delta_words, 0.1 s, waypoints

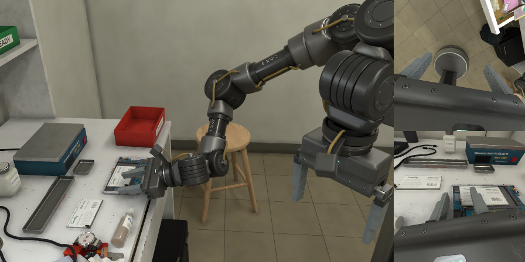R -208 627 833, -94 30 15, 7 -27 96, 44. L 201 382 430, 0 100 0, -65 0 76, 110. Camera 656, 0 49 87, 100 1 0

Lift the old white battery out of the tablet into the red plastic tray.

R right 1 up 4 away 1 tipnear 2 cw 1 tipright 2 open 26 L right 0
